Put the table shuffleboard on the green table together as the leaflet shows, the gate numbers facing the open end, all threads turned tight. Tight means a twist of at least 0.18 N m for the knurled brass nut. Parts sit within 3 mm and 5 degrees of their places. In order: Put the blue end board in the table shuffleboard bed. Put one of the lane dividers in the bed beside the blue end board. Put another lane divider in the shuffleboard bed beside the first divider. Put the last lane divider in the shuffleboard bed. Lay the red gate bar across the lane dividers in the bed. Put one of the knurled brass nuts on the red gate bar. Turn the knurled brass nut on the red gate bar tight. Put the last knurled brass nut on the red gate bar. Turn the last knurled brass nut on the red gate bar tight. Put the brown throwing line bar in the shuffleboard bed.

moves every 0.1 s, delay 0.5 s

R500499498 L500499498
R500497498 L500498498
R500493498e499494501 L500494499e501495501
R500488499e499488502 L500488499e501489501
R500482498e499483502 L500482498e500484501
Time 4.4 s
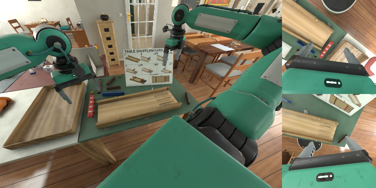C544 R547565384501600500575500566110e622523330 L442575323500600501424500435110e379534255 E460544

R500478498e499479501 L500478498e501480501
R500473498e498477501 L500473498e501478501
R500474498e498477501 L500474498e501479501
R500477499e499478501 L500477499e501479501
R500479499e499480501 L500480499e501480501
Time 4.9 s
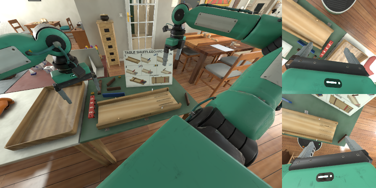C544 R547565384501600500575500566110e622522330 L442574323500600500424500435110e379533255 E460544

R500480498e499481501 L500481499e501482501
R500481498e499482501 L500481498e500483501
R500481498e499482502 L500481498e500483501
R500479498e499480502 L500480498e500481501
R500478498e499478501 L500479499e501480501
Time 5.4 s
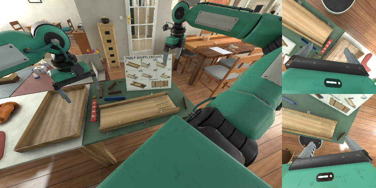C544 R547564384501600500575500566110e621522330 L442573323500600501424500435110e379532255 E460544

R500478498e499479501 L500478498e501481501
R500479498e499480502 L500479498e500481501
R500479498e499479502 L499479498e500480501
R500478498e499478501 L499479499e501479501
R500478498e499479501 L500478499e501480501
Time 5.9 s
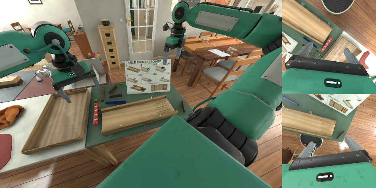C544 R547564384501600500575500566110e621523330 L442573323500600501424500435110e379534255 E460544

R500478498e499480502 L500478498e501481501
R500479498e499479502 L500479498e501481501
R500481498e499480502 L500481498e500481501
R500484498e500482502 L500484498e500482501
R501489498e500488502 L500490498e500489501
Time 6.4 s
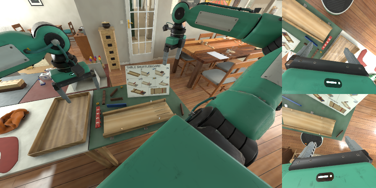C544 R547564384501600500575500566110e621522330 L442573323500600500424500435110e379533255 E460544

hold
R500498499
hold
hold
L500498498
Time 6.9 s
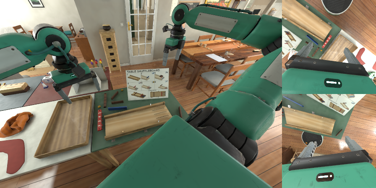C544 R547566384501600500575500566110e622523330 L442575323500600501424500435110e379534255 E460544

hold
B502498494
B504495484
B507492473
B510488463
B513485453
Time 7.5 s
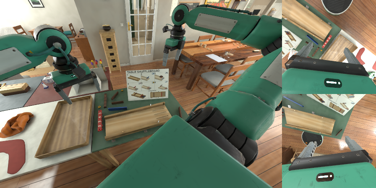C544 R547565384501600500575500566110e622523330 L442575323500600500424500435110e379534255 E460544

B515482444
B517480438
B518477431
B519475425
B520475423
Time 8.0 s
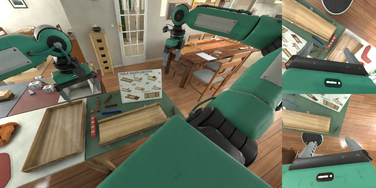C544 R547565384501600500575499566110e622523330 L442575324500600501424500435110e380534256 E460544

B520474421
B520474421
B520475423
B519476427
B517478435
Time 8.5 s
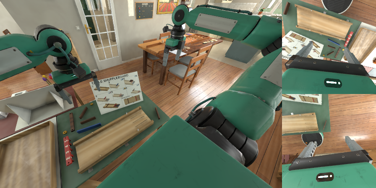C544 R547565384501600500575500566110e619523331 L442575323500600500424500435110e378534249 E460544

B516481440
B514484448
B511486457
B509489467
B506493478
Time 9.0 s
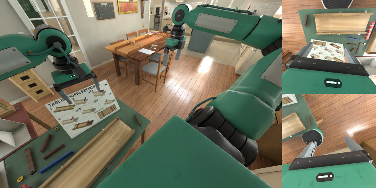C544 R547565384501600500575500566110e622523329 L442575323500600500424500435110e379534254 E460544

B503497490
hold
hold
hold
hold
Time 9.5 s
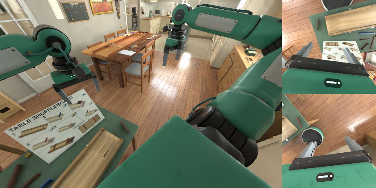C544 R547566383500600500575500566110e621523329 L441575323500600500424500435110e378534254 E460544

hold
hold
hold
hold
hold
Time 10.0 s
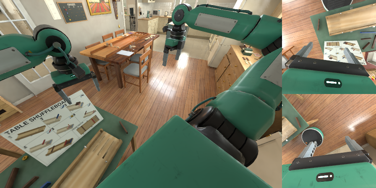C544 R547565384501600500575500566110e622523330 L442575323500600501424500435110e379534255 E460544

hold
E510499
E533498
E565496
E598494
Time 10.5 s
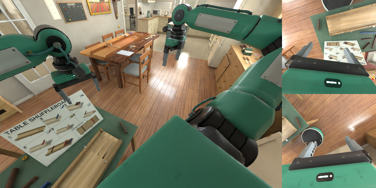C544 R547565384501600500575500566110e622523330 L442575323500600501424500435110e379534255 E460544

E625492
E642491
E645491
E637491
E618492
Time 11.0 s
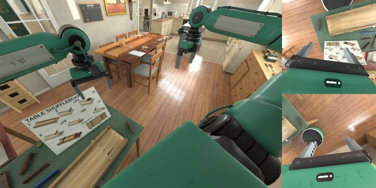C544 R580566370501600500588500547110e641523301 L464575334500600500412500453110e388534282 E473544

E588494
E552497
hold
hold
hold
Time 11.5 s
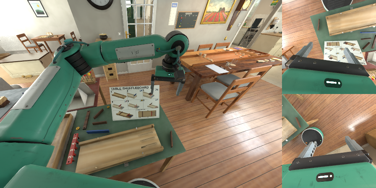C541 R655567280500600499597500475110e653524188 L545576333500600500403500526110e454535346 E515541

hold
hold
hold
L493503501500498500460
L486508504500496500460
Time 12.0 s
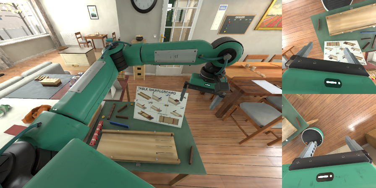C540 R662567252500600499591500458110e643524161 L563576323500600500410500543110e475535353 E526540

L475515508500493500460
L466522512500489500460
L459527514500485500463
L456529515500483500500
L455530515500482500500
L456530515500481500500
L456531515500480500500e454515501
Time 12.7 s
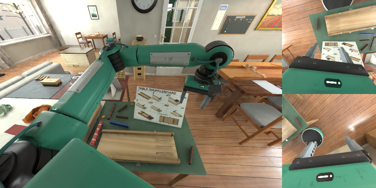C540 R662567252500600499591500458110e642524161 L558580325500600500407500538069e470537355 E526540

L456531515500479501500e453514499
L456531515500478501500e455516496
L456531515500478500500e454518493
L456531515500478500500e454516490
L457530514500479500500
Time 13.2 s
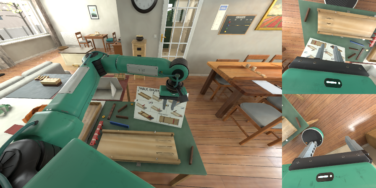C540 R662567251500600499591500458110e643524161 L533598334501600500400501502032e440548359 E526540

L457531514500478501500
L456532515500478500500
L457533515500478500500
L458532515500479500500
L457533515501479501500e467509480
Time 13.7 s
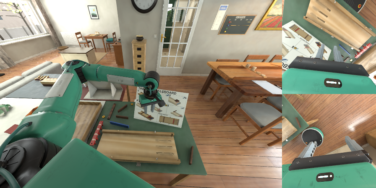C540 R662566251500600499591500458110e643524161 L512613342500600500406500465032e420555356 E526540

L458533514501479501500
L459534513500480500500
L459535514500481500500
L460535514501482500500
L461536513501483500500
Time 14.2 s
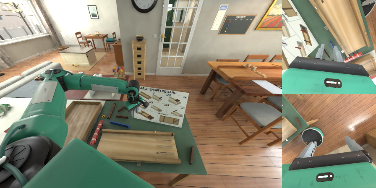C540 R662566251500600499591500458110e643524161 L490631350500600500428500431032e397563346 E526540

L467536511500485500500
L474534509500488500500
L485526505501493500500e500504499
L495517501e502502502
L500508500e505502504
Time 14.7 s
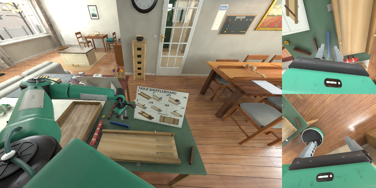C540 R662566252500600499591500458110e643524161 L465653359500600500462500408032e380569332 E526540

hold
L499499499
hold
L499500499
hold
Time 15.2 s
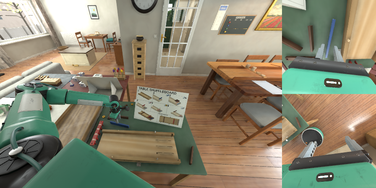C540 R662567252500600499591499458110e644524161 L456667362500600500476500403032e379571331 E526540

hold
hold
hold
hold
L499498499
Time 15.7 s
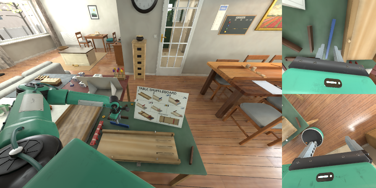C540 R662567252500600499591500458110e643524161 L456668362500600500475500403032e379571331 E526540

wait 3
L500504499
L500509498
L500515498
L501519498
L500519499500501500500
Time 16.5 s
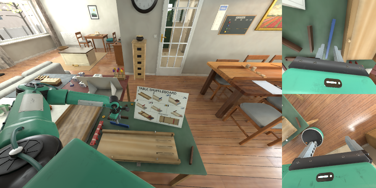C540 R662567252500600499591500458110e643524161 L456668362500600500475500403032e379571331 E526540

L500517499
L499512499
L499507499
hold
L500500499
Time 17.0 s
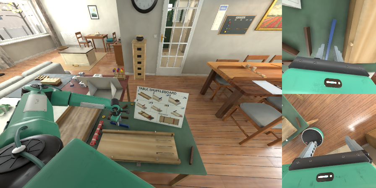C540 R662567252500600499591500458110e643524161 L457675362500600500475500403032e381574332 E526540

L500500499500500500468
hold
hold
hold
L499499500
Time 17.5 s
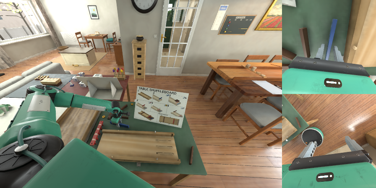C540 R662567252500600499591500458110e643524161 L457680362500600500475500403032e382576333 E526540

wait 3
L499493499
L500486499
L501479498500501500500
L503474497500503500500
L512469491500507500500
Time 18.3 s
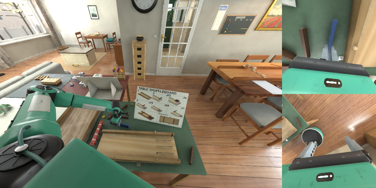C540 R662567252500600499591500458110e643524161 L457680362500600500475500403009e383576333 E526540

L524467484500511500500
L533471478500513500500e515494514
L538477476500514500500
L541482474499516500500
L543485474499517500500
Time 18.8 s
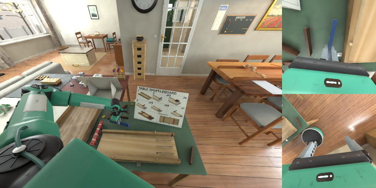C540 R662567252500600499591500458110e643524161 L458670361500600500472500404009e380573332 E526540

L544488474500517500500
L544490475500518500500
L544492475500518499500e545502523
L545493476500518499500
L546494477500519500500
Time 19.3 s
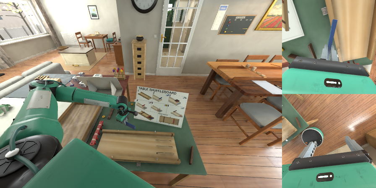C540 R662567252500600499591500458110e643524161 L478657349500600500447500415009e392572342 E526540

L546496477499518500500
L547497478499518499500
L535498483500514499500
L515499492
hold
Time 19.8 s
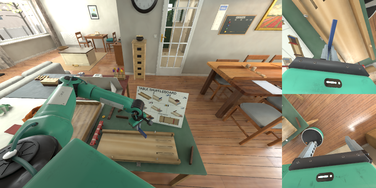C540 R662567251500600499591499458110e643524161 L500653337500600501424500435009e411574352 E526540

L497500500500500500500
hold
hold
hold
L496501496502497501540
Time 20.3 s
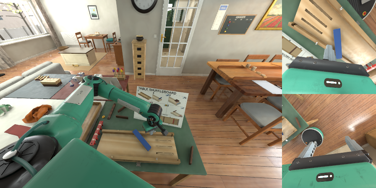C540 R662567251500600499591500458110e642524161 L519652328500600500409500458000e433576357 E526540

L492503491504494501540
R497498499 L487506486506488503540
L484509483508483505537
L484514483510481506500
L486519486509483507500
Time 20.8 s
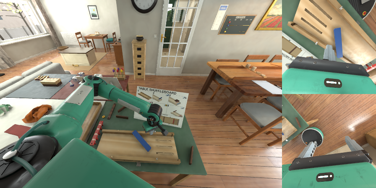C540 R662567251500600499591500458110e643524161 L519652328499600501410500457000e434577357 E526540

L491517491505489504500
L496512497
L498506500
L499503499500500500500
hold
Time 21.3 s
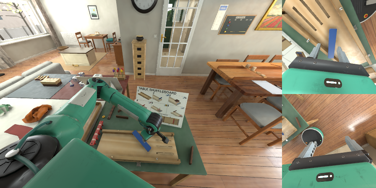C540 R662567251500600499591500458110e643524161 L513658320489599513425500434058e441583357 E526540

hold
L499499500
hold
hold
hold
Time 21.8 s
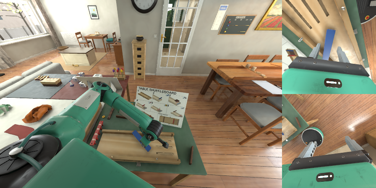C540 R662567252500600499591500458110e643524161 L512663319486598514429500430058e441586356 E526540

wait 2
L499506499
L499513499500501500500
L499520499
L499523499
L499525499
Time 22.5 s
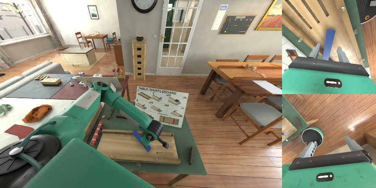C540 R662567252500600499591500458110e643524161 L512663319486598514429500430058e441586356 E526540

L499523500
L499516500
L499509500
L498504499
L498501499
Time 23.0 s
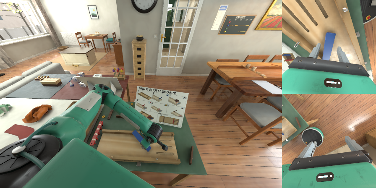C540 R662567252500600499591500458110e643524161 L512672318486598514428500430058e443592355 E526540

hold
L499500500500500500460
L499499500500500500460
L499499499500500500460
L499499499500500500490
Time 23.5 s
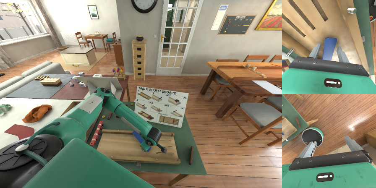C540 R662567252500600499591500458110e643524161 L512679318486598514428500430058e443594354 E526540

L499499499500500500490
L499499500500500500490
hold
hold
hold
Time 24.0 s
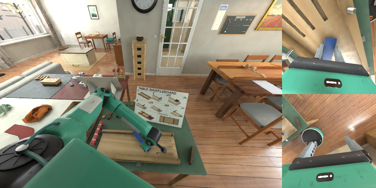C540 R662567252500600499591500458110e643524161 L512679318486598514428500430036e443594354 E526540

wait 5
L498500500
hold
hold
L499499499
L499498499
L499494499
L499488500
L499481500
L499476500500499500500e500485505
L502472501499495500500
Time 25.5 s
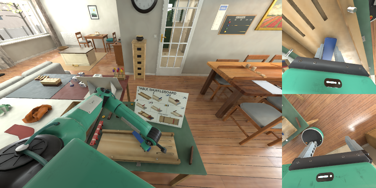C540 R662567252500600499591500458110e643524161 L512679318486598514428500430036e443594354 E526540

L507469502497489501500
L516466506494481502500
L525464510492474502500
L530467511490471501500
L531469511490469499500
